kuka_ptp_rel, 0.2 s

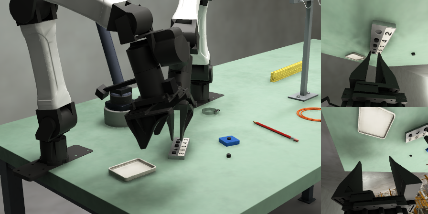R joints 12 -9 117 56 86 -5, 309 -240 952, 26 13 -96, -31 95 4, 75. L joints 62 15 110 21 90 -1, 256 -72 888, 25 -49 -84, 89 45 1, 20. Camera 1009 -1049 1369, -60 73 -31, 77 63 -1

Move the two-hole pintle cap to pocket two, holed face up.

L: PTP_REL {A1 0.00, A2 -0.23, A3 1.27, A4 -0.48, A5 0.00, A6 0.00}
